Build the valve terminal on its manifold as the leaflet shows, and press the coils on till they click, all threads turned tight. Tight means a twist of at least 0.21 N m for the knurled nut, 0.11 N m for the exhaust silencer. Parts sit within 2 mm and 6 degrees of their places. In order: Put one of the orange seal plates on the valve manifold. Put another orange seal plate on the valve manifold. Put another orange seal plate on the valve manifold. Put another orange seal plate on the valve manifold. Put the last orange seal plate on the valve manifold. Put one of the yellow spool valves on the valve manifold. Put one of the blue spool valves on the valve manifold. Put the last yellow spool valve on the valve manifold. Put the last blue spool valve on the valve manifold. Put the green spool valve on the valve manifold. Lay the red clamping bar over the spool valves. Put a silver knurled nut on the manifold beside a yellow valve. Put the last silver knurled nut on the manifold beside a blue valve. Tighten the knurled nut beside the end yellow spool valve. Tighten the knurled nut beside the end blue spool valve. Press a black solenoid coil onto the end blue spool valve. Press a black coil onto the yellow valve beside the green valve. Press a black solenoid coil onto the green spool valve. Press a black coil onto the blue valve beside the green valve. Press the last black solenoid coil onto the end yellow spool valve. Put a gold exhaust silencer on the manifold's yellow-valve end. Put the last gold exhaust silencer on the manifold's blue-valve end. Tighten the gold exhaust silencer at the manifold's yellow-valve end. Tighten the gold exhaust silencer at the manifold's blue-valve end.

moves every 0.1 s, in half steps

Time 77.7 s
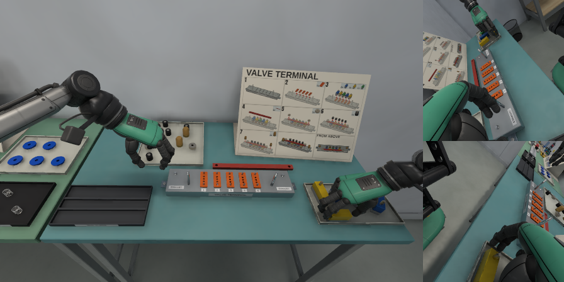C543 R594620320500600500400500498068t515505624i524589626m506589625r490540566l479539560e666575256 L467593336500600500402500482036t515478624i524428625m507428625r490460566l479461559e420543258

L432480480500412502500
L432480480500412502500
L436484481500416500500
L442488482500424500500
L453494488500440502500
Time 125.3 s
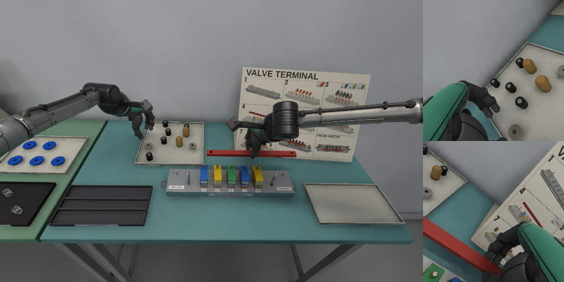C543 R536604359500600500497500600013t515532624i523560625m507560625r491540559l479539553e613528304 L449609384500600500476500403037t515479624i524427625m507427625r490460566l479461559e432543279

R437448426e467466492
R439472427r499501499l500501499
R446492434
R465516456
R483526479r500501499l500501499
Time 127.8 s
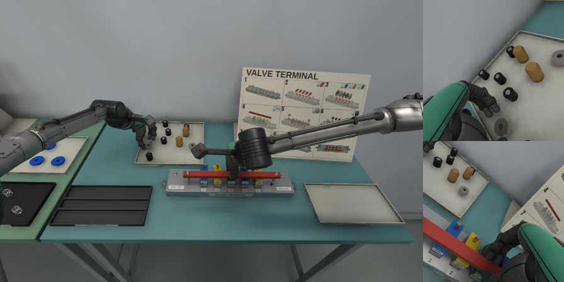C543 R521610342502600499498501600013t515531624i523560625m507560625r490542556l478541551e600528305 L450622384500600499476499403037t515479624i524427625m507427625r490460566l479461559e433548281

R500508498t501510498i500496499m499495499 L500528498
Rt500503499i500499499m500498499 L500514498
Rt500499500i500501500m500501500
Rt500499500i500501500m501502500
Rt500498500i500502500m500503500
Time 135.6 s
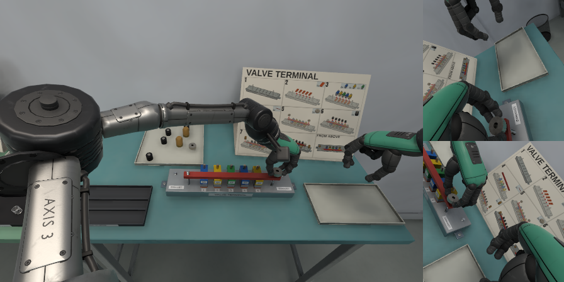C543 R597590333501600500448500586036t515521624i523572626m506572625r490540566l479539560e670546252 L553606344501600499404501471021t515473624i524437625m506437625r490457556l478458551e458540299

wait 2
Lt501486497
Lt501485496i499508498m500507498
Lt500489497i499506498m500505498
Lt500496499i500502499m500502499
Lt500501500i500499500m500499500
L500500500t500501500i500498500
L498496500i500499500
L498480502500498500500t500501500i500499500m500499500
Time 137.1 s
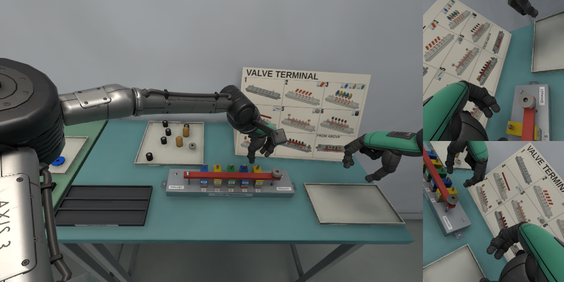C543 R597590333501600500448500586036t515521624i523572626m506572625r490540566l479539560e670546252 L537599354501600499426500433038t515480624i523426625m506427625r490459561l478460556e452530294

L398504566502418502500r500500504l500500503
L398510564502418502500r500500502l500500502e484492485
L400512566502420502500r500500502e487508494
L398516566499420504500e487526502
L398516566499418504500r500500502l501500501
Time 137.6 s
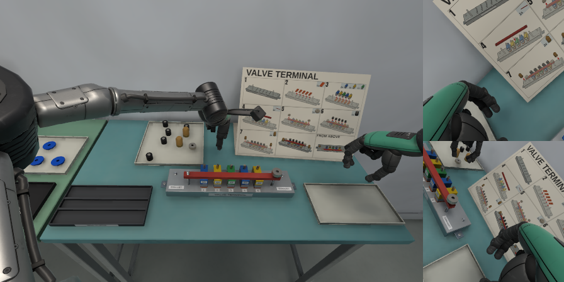C543 R597590333501600500448500586036t515521624i523572626m506572625r490540566l479539560e670546252 L511602371502600499489499401038t515480624i523426625m506427625r490459564l478460558e448529290

L400518564501418504500r500501501
L409520560501424504500r500501501
L418522553501434504500
L436522540500448502500
L455520529500462502500e517526517
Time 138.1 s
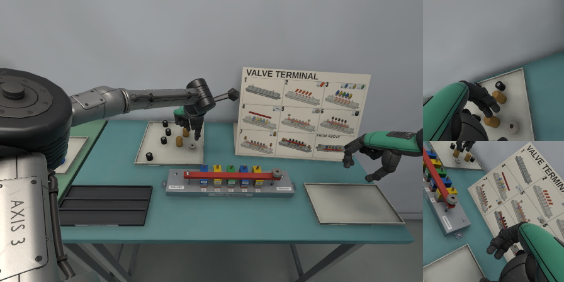C543 R597590333501600500448500586036t515521624i523572626m506572625r490540566l479539560e670546252 L490607384501600500546499411038t515480624i523426625m506427625r490460566l479460559e452533295

L477512514500478502500e508524512
Le505512507
L500498500
hold
hold
hold
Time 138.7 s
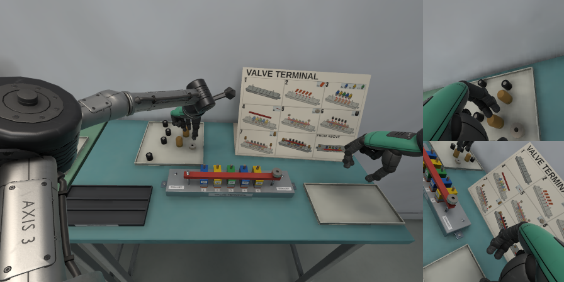C543 R597590333501600500448500586036t515521624i523572626m506572625r490540566l479539560e670546252 L488608385500600500551500414038t515480624i523426625m506427625r490460566l479460559e453536296

L506528503
L511556506
L509568506
L503560505
L500546500
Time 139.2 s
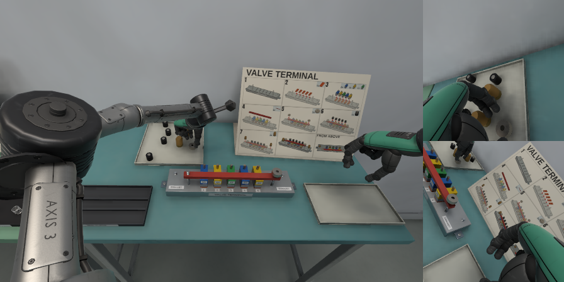C543 R598590333501600500448500586036t515521624i523572626m506572625r490540566l479539560e670546252 L490619386500600500551500414038t515480624i523426625m506427625r490460566l479460559e456542299

L500530498e507510505
L500514498
hold
hold
hold
Lt500495500i500506500m500505500
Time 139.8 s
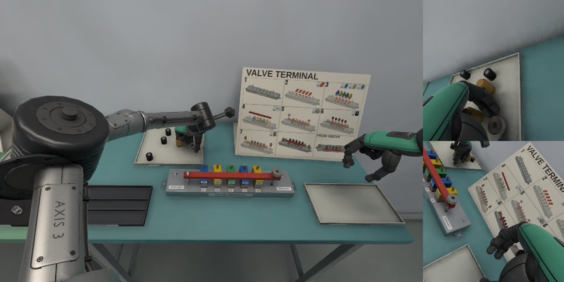C543 R597590333501600500448500586036t515521624i523572626m506572625r490540566l479539560e670546252 L490624386500600500551500414038t515480624i523426625m506427625r490460566l479460559e457544300

Lt500490500i500510500m500510500
Lt500496500i500502500m500502500
Lt500501500i500501500m500501500
Lt500501500i500501500m500501500
Lt500494499i500506499m500505499r500500499
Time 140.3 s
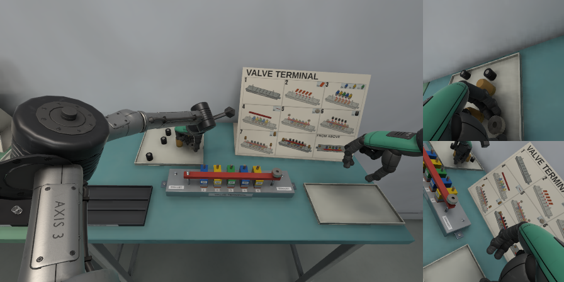C543 R597590333501600500448500586036t515521624i523572626m506572625r490540566l479539560e670546252 L490624386500600500551500414028t515475624i523432625m506431625r490460566l479460559e457544300

Lt501486497i499508498m500507498r500500497l500500497
Lt500501500i500503500m500503500r500500501l500501501
Lt500497500i500502500m500502500r500500501l500500501
Lt501490498i500505499m500505499r500500499l500500499
Lt501482495i499507498m500506497r500500497l501500497
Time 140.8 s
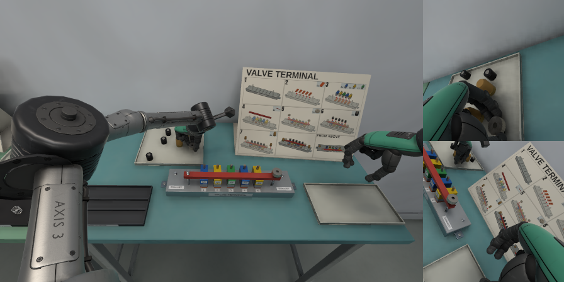C543 R597590333501600500448500586036t515521624i523572626m506572625r490540566l479539560e670546252 L490624386500600500551500414022t515472624i524436625m506435625r490460565l479461558e457544300

Ll501500497
R492498501500486500500 Lt501483495i499509498m499509497r500500497l501499498
R479498505500462500500 Lr500500497l500500498
R464500508500438500500 L498490498500496500500l500500498
R456500511500424502500e479466551 L499472496500492500500r500500497l500500498
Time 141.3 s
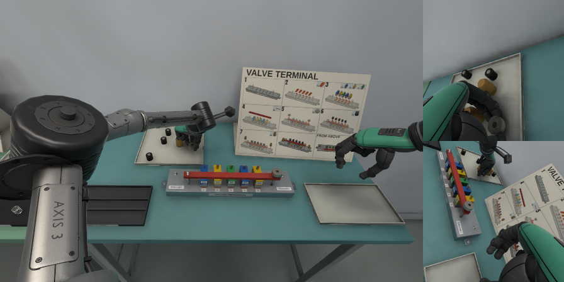C543 R594590334501600500429501571036t515521624i523572626m506572625r490540566l479539560e669544256 L490624386500600500552500415020t515471624i524437626m506435625r490460561l479461555e457543300

R452500510500416502500 L499454480500474500500t502485496i498508497l500499498
R450498510502414502500 L502448452500446502500t501486496i498507497m500508497r500499497l500499498
R450500510502414502500 L502450427500424502500t501487497i498506498l500499498e514468500
R451500512502414502500 L504452417500416502500t501487497m500507498e520470503
R451500512500414500500 L502454415498414502500t501486496i499507498m500507497r499499499l500499499e518478503
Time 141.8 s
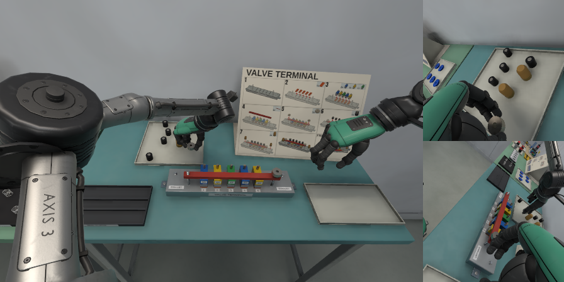C543 R581590336500600500400500502036t515521624i523572626m506572625r490540566l479539560e659537275 L490612373500600501586500449021t515472624i523436625m506435625r490459557l478459552e458536299

R450502510500414500500 L503458413496412501500e516484503
R448500509502414500500 L501458413498412502500r500499499e508486499
R450504510500414500500 L501462409498412502500e504490499
R450502510500414500500 L502464415498418502500e505476495
R450502510500414500500 L503470425496428501500r500498499e506466491
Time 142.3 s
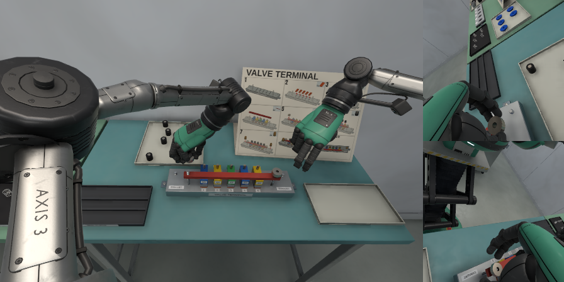C543 R566591339500600500433500426036t515521624i523572626m506572625r490540566l479539560e637537297 L491601349500600501596499529020t515472624i524437625m506435625r490458556l478458551e460531298

R450504510502414500500 L502486441496446501500e506468491
R450508510500414500500 L500504462498466502500e501490496
R452504510500418500500 L499508482498482500500
R454510508500424500500 L499508494498492500500
R464508508502434500500e415502512
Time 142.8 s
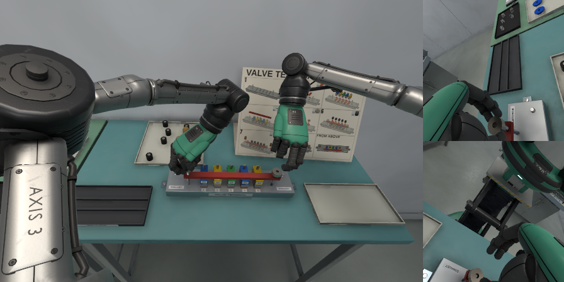C543 R555592342500600499493499400036t515521624i523572626m506572625r490540566l479539560e609540307 L491602342500600500587500549020t515472624i524437625m506435625r490457556l478458551e460528297

R475510504502448500500
R486506502502468498500
hold
hold
R502500500500500500500
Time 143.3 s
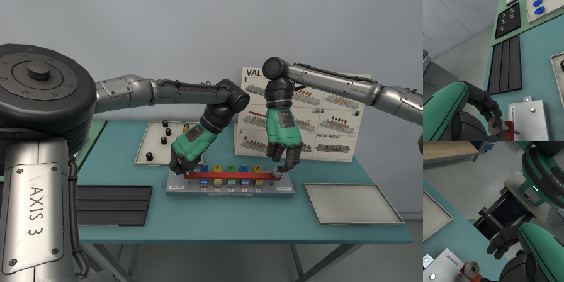C543 R551594342501600500519500402036t515521624i523572626m506572625r490540566l479539560e600541308 L491602342500600500587500550020t515472624i524437625m506435625r490457556l478458551e460528297

hold
hold
R508520503 L498502500498500498500
R515542507502500500500 L497506504
R513552504 L497508504498500498500
R506546501 L500508502
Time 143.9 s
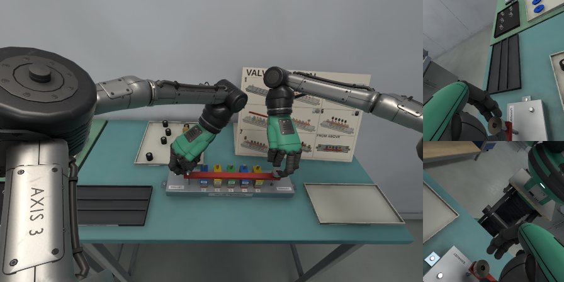C543 R553599343500600500519500402036t515521624i523572626m506572625r490540566l479539560e602544309 L490602343501600499587500550020t515472624i524437625m506435625r490457556l478458551e460529297

R500534500 L500506500
R500522500e498508502 L500508498
R500510498e500498500 L500510498
L500512498
L500512500
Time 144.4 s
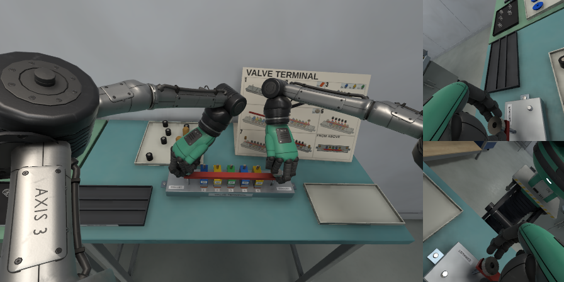C543 R553606343500600501519500402036t515521624i523572626m506572625r490540566l479539560e602546309 L490605343501600499587499550020t515472624i524437625m506435625r490457556l478458551e460530298

R500500500 L500512500
hold
L500506500t501485496i499508498m500508497
Lt501484496
hold
Rt500503500i500497500m500497500 L500504500t501481494i498509497m500510496
Rt500505500i500494500m500495500 L502502498t501480494i498510497
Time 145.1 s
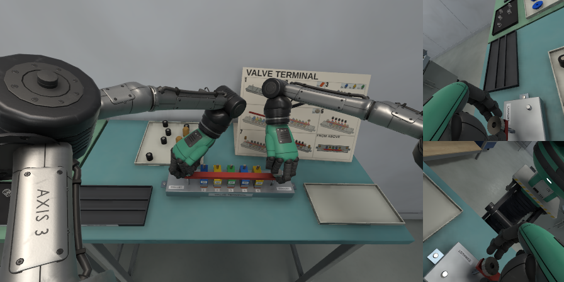C543 R553606343500600501519501402033t515523624i523571626m506571625r490540566l479539560e602546309 L490606343501600499587499550020t515471624i523437625m506435625r490457556l478458551e460531298

L505500497502502502500
Rt500504500i500494500m500495500
R502498500500506502500t500504500i500499500m501500500 L502500498500508500500
R502500500500538502500t500504500 L502500498500538500500e493484491
R502500500500574500500t500501499i500497499m500498499 L502500498500576500500
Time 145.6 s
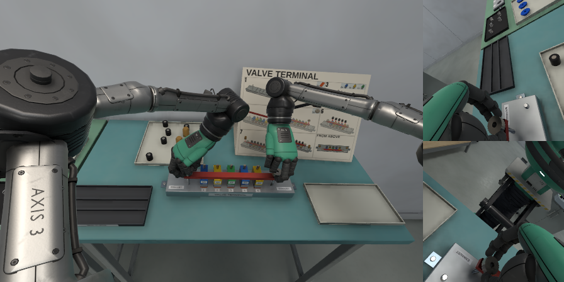C543 R553606343500600501502501400024t515529624i524567626m507569626r490540566l479539560e604546309 L491606343500600500595500533020t516471624i523436625m506435625r490457556l478458551e460529297

R502500500500602500500t501508498i499493498m499493498r500500499l500500499e581498489 L500500498500604500500t500482494
R502498500500618500500t502516495i499488497m499489497r500500497l501500497 L500500498498616498500
R500498502500624500500t502521493i498486496m499487495e613490468 L501502496498622498500
R500498502500624502500r500500497e613482458 L501502496500624498500e407524440
R502498502500624502500i497486496m500487495r500500497l501500497 L499502496500624498500
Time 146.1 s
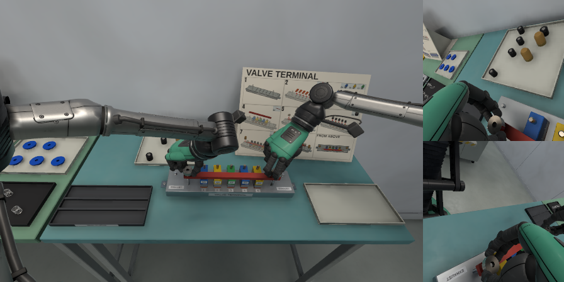C543 R554606343501600500415501448020t516532623i525565625m506567625r490540563l479539557e628544303 L491606342500600500576499434020t516471624i523436625m506435625r490457556l478458551e444527287

R499498504500624502500e589462444 L498502498500622498500e395560413
R499498504502614502500r500500497 L498502498500614498500
R501498504502602502500t500520493r500500497l500500498e534432457 L498502498500604498500
R501498506502588502500 L498502500500588498500
R501498506502566500500i498487496m499490496r500501497l500501498 L498500500502566498500
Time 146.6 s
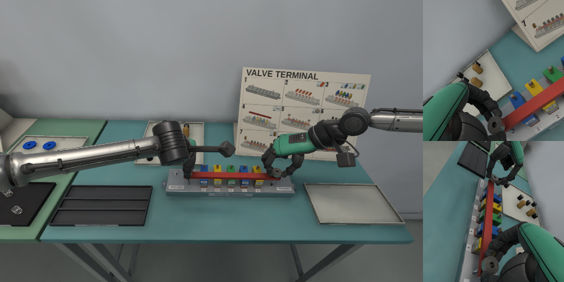C543 R554606342500600500405500530020t517531624i524565626m507566625r491540559l479539553e642530291 L491606342500600499501499400020t516471624i523436625m506435625r490457556l478458551e425538267

R499498506502550500500t499519493i498488496 L498500500500550498500
R499498506502544500500m499491497l500501499e449416487 L498502502500542498500
R501498506502542498500t499518494i498490497r499501499l500501499 L498500502500542498500
R501498506500542498500e430418484 L498500500500542498500
R503498507500544498500t500520493r499501499l500501499e451450488 L498500502500542498500
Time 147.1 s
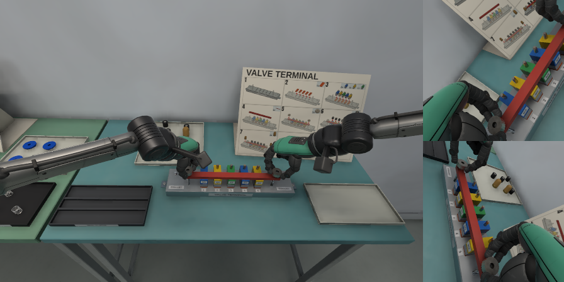C543 R553607342500600500424500565020t516529624i524563625m506565625r490541557l479541552e629510287 L491606342500600500461500408020t516471624i523437625m506435625r490457556l478458551e421542261

R503498507500546498500t499519494m500492497r500502499e482484497 L500500502500546500500
R503498507502548498500e509514508 L500500502500548500500
R503498507502550498500e522530514 L500500502498548500500e499516506
R505498507502550498500e521538518 L500500502498550498500
R505500507500560498500e512546526 L500500502498558498500
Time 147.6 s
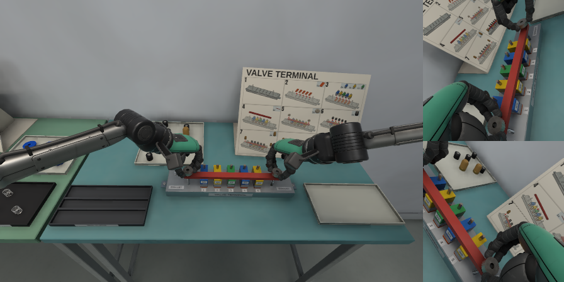C543 R553606342499600500458500591020t515529624i524563625m506566625r490543556l478541551e630513289 L490606342500600500426500432020t516471624i523437625m506436625r490457556l478458551e421544262

R505500505500576498500t500518494i498492497m500493497e492544533 L500500502500574500500
R505500505500588498500 L500500502500588500500
R505500505500602498500 L499500504500602498500
R505498505501616496500t500520493i498490497m500492497e403500534 L501500504498614498500e551506580
R505498505499622496500t501522493m500491497 L501500504498622498500
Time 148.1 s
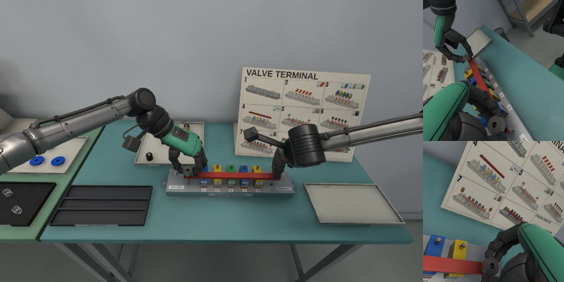C543 R553606342498600500537501593020t515529624i524563625m507566625r490543556l478541551e618519298 L490606342500600500400500507020t516471624i523437625m506436625r490457556l478458551e428546275

R506500503499624496500t501522492e413538536 L503500505500624498500e576500590
R506500501498624498500 L503500505500624498500t498481494m500509497
R506500501498624498500t502520493 L503498505500624500500
R504500501498616498500e436534516 L506500503500616502500e579498560
R502498498498602498500 L506500503500602502500
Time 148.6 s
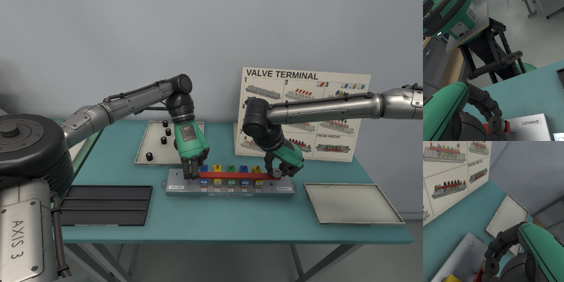C543 R553606343499600501600501501020t514529624i524563625m507566625r490543556l478541551e599529305 L490606342501600500468500595020t516471624i524436626m506435625r490457556l478458551e447547294

R502498498498566498500t502519494i498492498m499492497 L506498503500568502500
R502498498498528500500 Lt498483494
Rt502518495 L504498501500506502500
hold
Rt502515496i499493498m500493498 Lt497486496i498510497m500508497
Rt501506498i499497499m500497499 Lt499494499i499504499m500504499
